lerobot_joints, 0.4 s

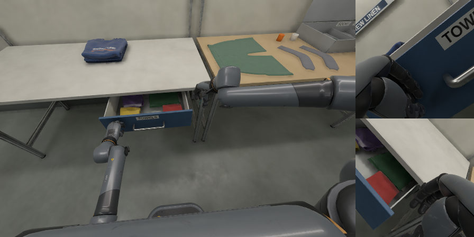R joints 76 76 -93 120 47 -43 66, 585 -161 905, 1 0 -100, 95 30 1, 44, tips 17 16 124, 26 77 124, 6 77 124, -15 77 121. L joints -9 0 -1 94 4 -13 -3, 585 281 713, 58 0 -82, -82 -2 -58, 8, tips 16 -35 124, 25 -59 124, 6 -59 124, -14 -60 121. Torso joints 621. Base. Head -5 52. Camera 125 -6 1369, 61 -5 -79, -9 -100 0
{"right_j1.pos": 76.1, "right_j2.pos": 75.9, "right_j3.pos": -92.9, "right_j4.pos": 120.2, "right_j5.pos": 47.2, "right_j6.pos": -43.0, "right_j7.pos": 65.8, "right_grip.pos": 46, "right_thumb_x.pos": 16.9, "right_thumb_y.pos": 16.5, "right_thumb_z.pos": 123.6, "right_index_x.pos": 26.3, "right_index_y.pos": 76.6, "right_index_z.pos": 124.4, "right_middle_x.pos": 5.6, "right_middle_y.pos": 76.8, "right_middle_z.pos": 124.4, "right_ring_x.pos": -15.3, "right_ring_y.pos": 77.2, "right_ring_z.pos": 120.6, "left_j1.pos": -9.0, "left_j2.pos": 0.3, "left_j3.pos": -1.1, "left_j4.pos": 93.7, "left_j5.pos": 3.8, "left_j6.pos": -12.8, "left_j7.pos": -2.9, "left_grip.pos": 8, "left_thumb_x.pos": 16.4, "left_thumb_y.pos": -34.7, "left_thumb_z.pos": 123.8, "left_index_x.pos": 24.6, "left_index_y.pos": -58.9, "left_index_z.pos": 124.2, "left_middle_x.pos": 5.6, "left_middle_y.pos": -59.3, "left_middle_z.pos": 124.1, "left_ring_x.pos": -13.7, "left_ring_y.pos": -59.6, "left_ring_z.pos": 121.1, "t1.pos": 621.3, "forward.pos": 0.0, "left.pos": 0.0, "turn_left.pos": 0.0, "pan.pos": -4.9, "tilt.pos": 52.1}

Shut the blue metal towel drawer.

{"right_j1.pos": 76.1, "right_j2.pos": 75.8, "right_j3.pos": -93.0, "right_j4.pos": 120.1, "right_j5.pos": 47.3, "right_j6.pos": -42.9, "right_j7.pos": 65.7, "right_grip.pos": 45, "right_thumb_x.pos": 17.0, "right_thumb_y.pos": 15.8, "right_thumb_z.pos": 123.8, "right_index_x.pos": 26.1, "right_index_y.pos": 76.5, "right_index_z.pos": 124.4, "right_middle_x.pos": 5.6, "right_middle_y.pos": 76.8, "right_middle_z.pos": 124.4, "right_ring_x.pos": -15.2, "right_ring_y.pos": 78.1, "right_ring_z.pos": 121.1, "left_j1.pos": -0.8, "left_j2.pos": 0.3, "left_j3.pos": 1.3, "left_j4.pos": 85.2, "left_j5.pos": 4.0, "left_j6.pos": -10.8, "left_j7.pos": -3.4, "left_grip.pos": 11, "left_thumb_x.pos": 16.3, "left_thumb_y.pos": -34.3, "left_thumb_z.pos": 123.8, "left_index_x.pos": 24.4, "left_index_y.pos": -59.1, "left_index_z.pos": 124.3, "left_middle_x.pos": 5.6, "left_middle_y.pos": -64.2, "left_middle_z.pos": 126.1, "left_ring_x.pos": -14.1, "left_ring_y.pos": -59.5, "left_ring_z.pos": 121.1, "t1.pos": 621.3, "forward.pos": -0.1, "left.pos": 0.0, "turn_left.pos": 0.0, "pan.pos": -4.9, "tilt.pos": 52.0}
